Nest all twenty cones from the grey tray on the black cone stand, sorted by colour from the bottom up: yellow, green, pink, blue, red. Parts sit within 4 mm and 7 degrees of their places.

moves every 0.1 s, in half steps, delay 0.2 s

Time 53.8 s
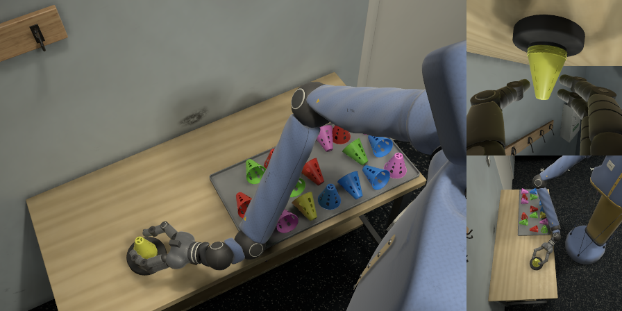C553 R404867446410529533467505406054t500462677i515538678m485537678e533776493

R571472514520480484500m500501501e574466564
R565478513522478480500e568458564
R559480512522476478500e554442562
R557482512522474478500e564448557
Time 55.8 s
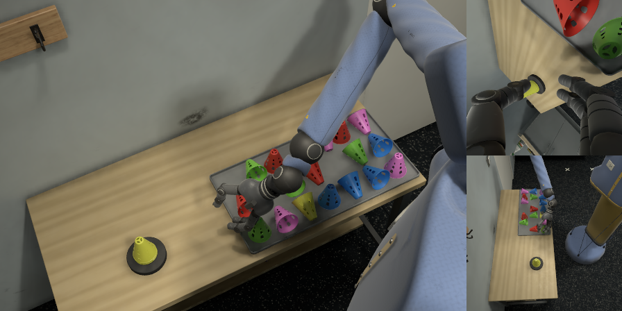C553 R469853461434574508561560449051t500463677i515536678m485536678e588732534

R557494514525476476500
R557494512525476476500
R557494512523476476500e510484503
R559496512523478476500e508492501
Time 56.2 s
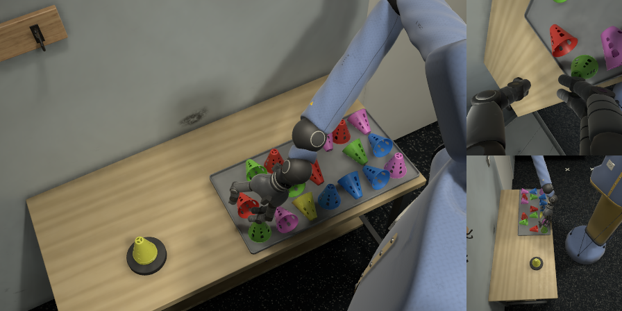C553 R482852465444582511578556471051t500463677i515536678m485536678e591725536

R559496514525478476500
R557496514525476476500
R557500512525476476500
R557502512525478476500e484504498
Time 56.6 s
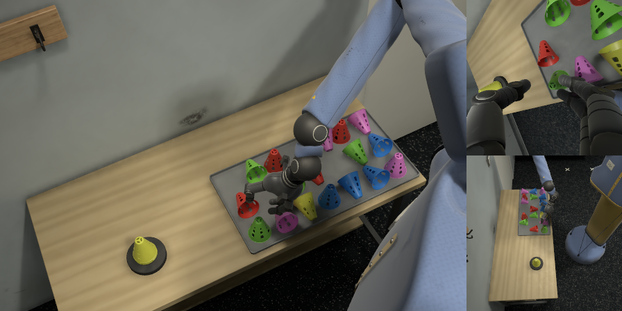C553 R495851468455588517589546495051t500463677i515536678m485536678e592722536

R557502512525478476500e486514497
R559504512525478476500
R557508512525478476500
R555512512525478476500e463522492
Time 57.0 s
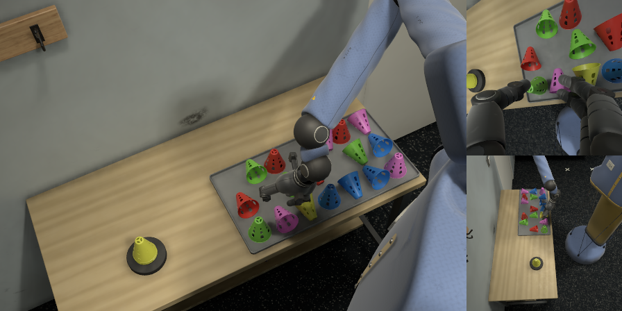C553 R508852472466590525594531518051t500463677i515536678m485536678e590722536

R557516510525478476500e469538489
R561522511525478476500e463540488
R553528512520484482500e471528493
R543532509511492491500
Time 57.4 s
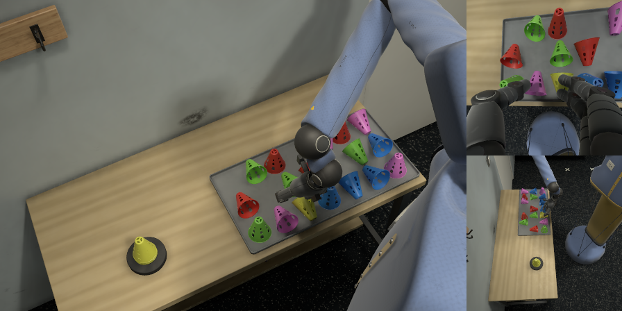C553 R521855475475590535592511538051t500463677i515536678m485536678e584726535

R528524505506498497500
R516508500
R502498496
hold
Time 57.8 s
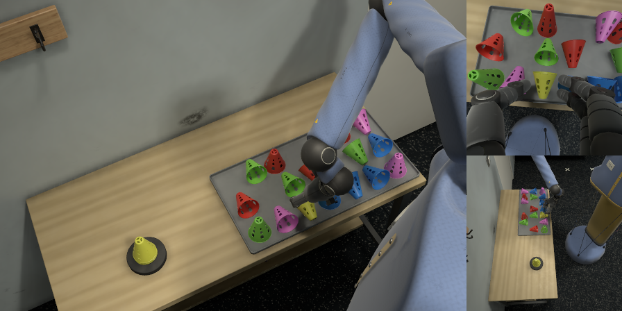C553 R530861478478588542589500546051t500463677i515536678m485536678e583731534

hold
hold
hold
R499496492
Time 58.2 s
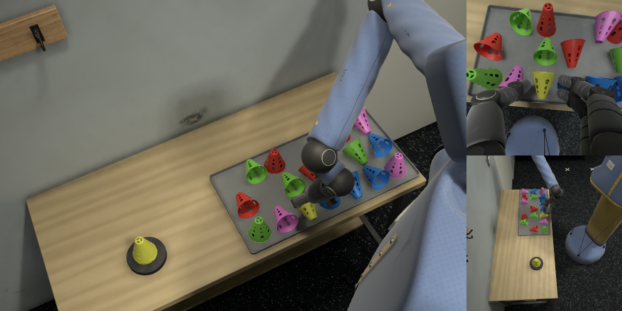C553 R530861478479588542589500545051t500463677i515536678m485536678e583731534

hold
hold
R500500496
R503516494500504500500
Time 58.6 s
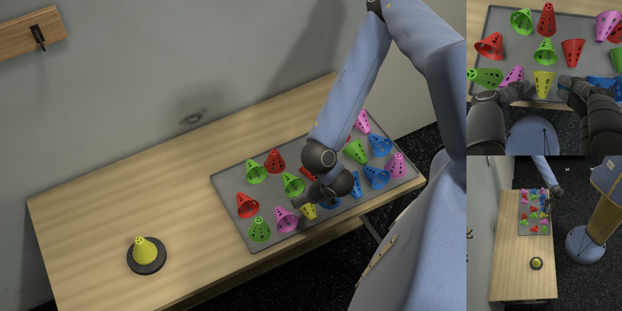C553 R530861478479588542589500545051t500463677i515536678m485536678e582732533

R503534494500506500500
R501552494500506500500e531544489
R501560494500504500500e543548489
R503556494500502500500
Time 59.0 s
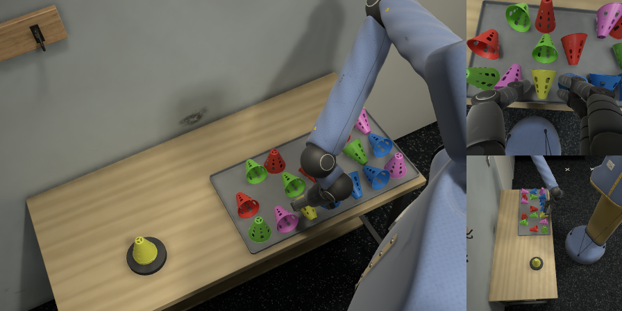C553 R530867477480588543590500543051t500463677i515536678m485536678e582734533

R500544496
R501534494
R501526494
R501514494
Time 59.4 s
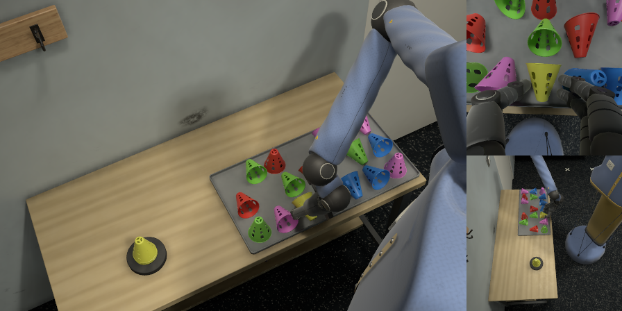C553 R531878478481588543591499541051t500463677i515536678m485536678e586743530

hold
hold
hold
Rt500504500i500496500m500495500
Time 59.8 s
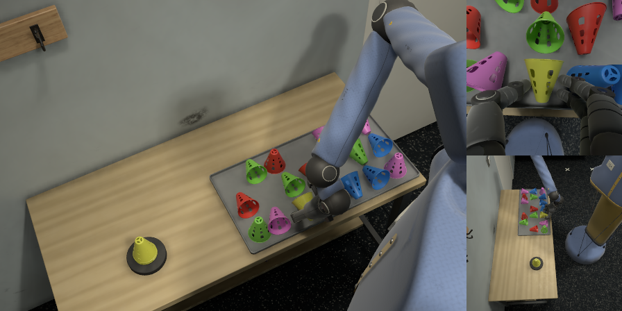C553 R531882477481588543591500541051t500463677i515536678m485536678e586744530

Rt500505500i500495500m500494500
Rt500505500i500495500m500494500
Rt500499500i500501500m500494500
Ri500501500m500494500
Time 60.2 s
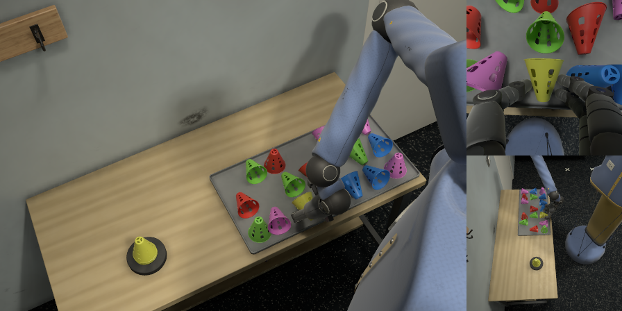C553 R531882477480588543591500542044t500466677i515533678m485532678e586744530

Rt500499500m500494500
Rm500494500
Rm500494500
Rm500494500
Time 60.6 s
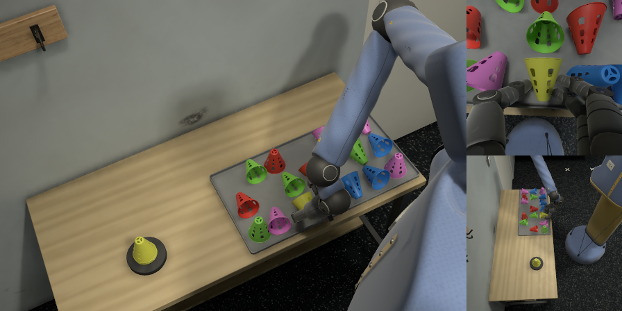C553 R531882477480588543591500542043t500464677i515534678m485525679e586744530

Rt500502499i500498499m500498499
Rt500506498i500496499m500497498
hold
R498494496t500505499
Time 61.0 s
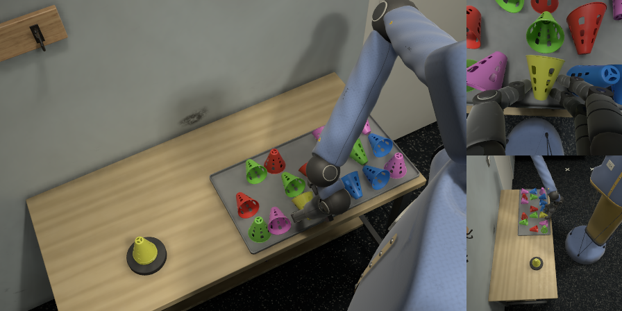C553 R531882477480588543591500542040t500465677i515533678m485522679e586744530

R498476498t500505500i500496500m500496499
R498454498t500506499i500495499m500495498
R498428496t500506499
R498412496t500507498i500494498m500494498e495472508
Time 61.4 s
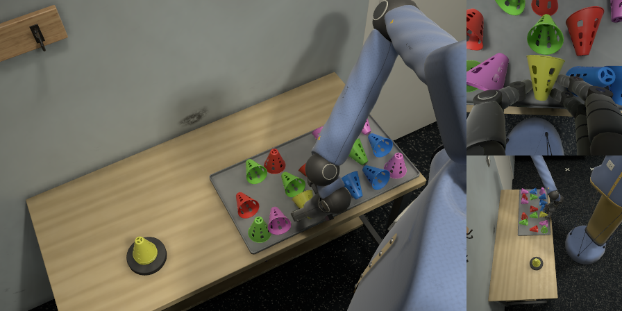C553 R531880477480588543591500542038t500467676i515532678m485522678e587743530

R498418498t500508498m500494499e485470508
R498440498t500509498i500494499
R500468498i500493499m500493498
Rt500509498m500492498
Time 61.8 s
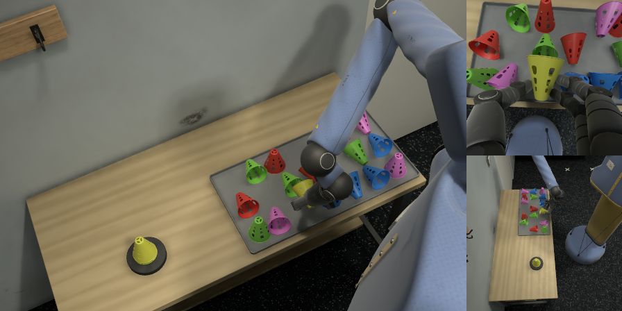C553 R531863477480588542591501542036t500467676i515531677m485521678e587738532

hold
hold
R477486490e464488500
R453474485498502500500e426464498
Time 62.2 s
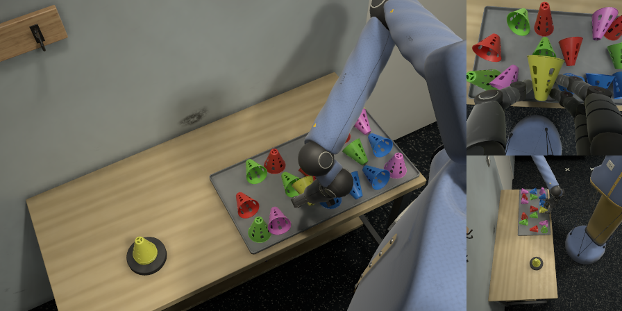C553 R531861477480588543591500542035t500468676i515531678m485520678e584737532

R431468483488504499500e461450508
R422470482476508497500e516452518
R423472482468508499500e554466518
R423474484464510500500e567480517
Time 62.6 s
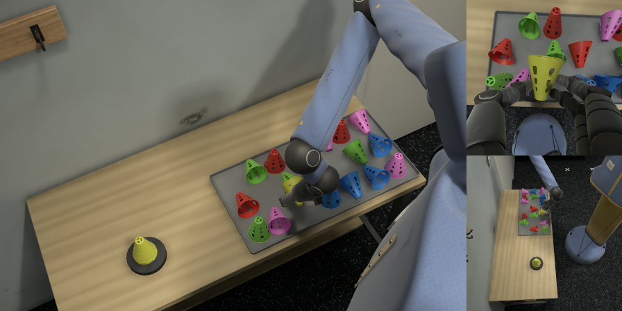C553 R520856475482591538592502540035t500468676i515530678m485520678e574731532

R425476486462510500500e557482514
R423478486462508502500e545482511
R421478486460508502500e532486505
R421480484460508502500e524492505
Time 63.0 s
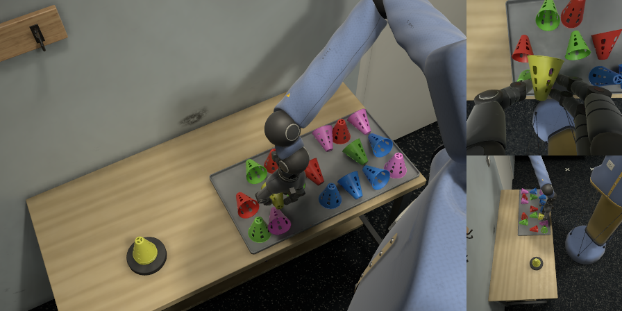C553 R504852471485598515594510531035t500468676i515530678m485520678e580726534

R423480486462510502500
R423480486462510502500
R423482486460510502500
R423486486462508502500
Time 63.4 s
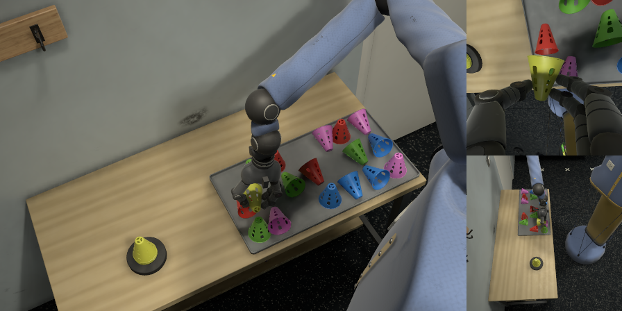C553 R489849468485599492596516523035t500468676i515530678m485520678e581724535

R423486486462508502500
R421486486462510502500
R423486486462510502500
R425490484462510502500
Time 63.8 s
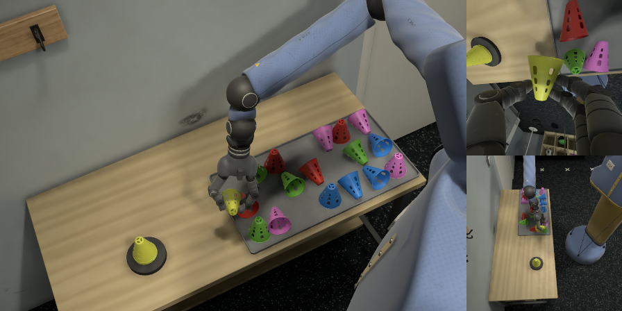C553 R473846464484593466597520511035t500468676i515530678m485520678e578727534

R423490486462510502500e469534485
R423490486464510502500e466536482
R423490486464510502500e460540480
R425494484462512502500
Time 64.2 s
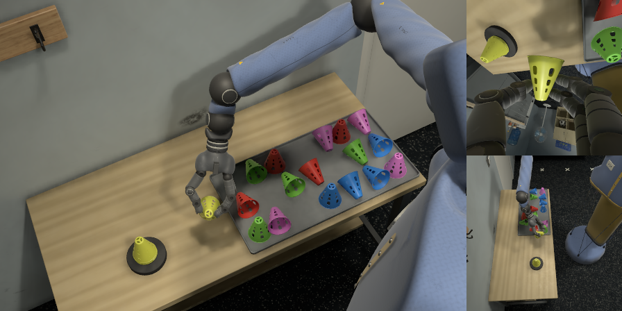C553 R454843460481578441598521497035t500468676i515530678m485520678e571733531

R425496484462512502500
R425496482464510502500
R423496482464510500500
R423500482464512500500
